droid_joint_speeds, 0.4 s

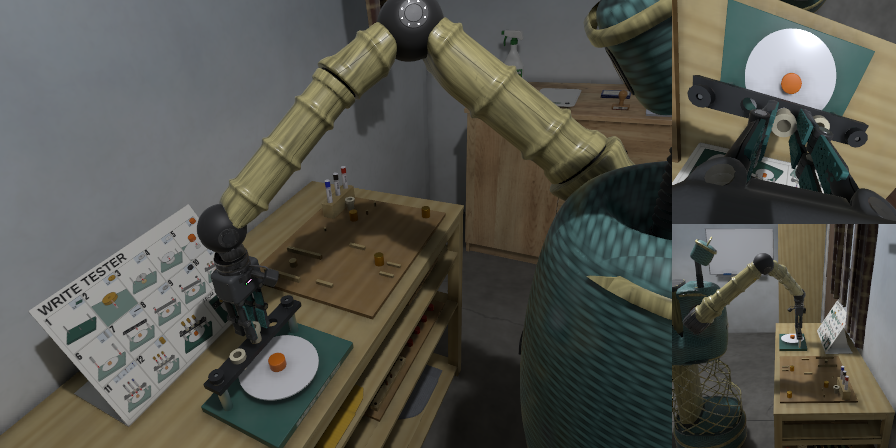R joints 132 1 44 96 -40 -54 59, 696 136 147, 0 0 -100, -1 100 0, 27. Torso joints 540. Base. Camera 105 595 794, 51 -68 -53, -84 -52 -13

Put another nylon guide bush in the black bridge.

[-0.02, -0.01, -0.02, 0.00, -0.01, 0.03, 0.00, 1.00, 0.000, 0.000, 0.000, 0.000]
